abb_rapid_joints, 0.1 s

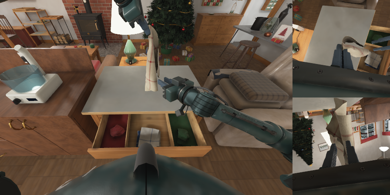R joints 43 47 -57 131 5 -51 57, 500 -76 1032, 86 46 -22, -48 88 -1, 24. L joints 122 20 -103 73 -63 58 -37, 590 -5 1209, 42 -49 -76, -90 -14 -41, 2. Torso joints 389. Base. Head 0 45. Camera 111 0 1319, 71 0 -71, 0 -100 0
T_ROB_R: MoveAbsJ [42.8,46.6,-57.2,130.9,4.7,-51.1,56.8], vmax, fine, tool0;
T_ROB_R: g_MoveTo 23.5;
T_ROB_L: MoveAbsJ [122.1,20.3,-102.8,73.5,-63.0,57.5,-36.6], vmax, fine, tool0;
T_ROB_L: g_MoveTo 1.8;
Set_torso [389.2];
Set_base [0.0,0.0,0.0];
Set_head [0.0,45.1];

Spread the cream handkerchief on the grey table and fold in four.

T_ROB_R: MoveAbsJ [42.1,45.0,-56.9,128.8,2.3,-50.4,57.3], vmax, fine, tool0;
T_ROB_L: MoveAbsJ [122.1,20.3,-102.8,73.4,-63.0,57.6,-36.7], vmax, fine, tool0;
T_ROB_L: g_MoveTo 0.0;
Set_base [-0.1,0.0,0.0];
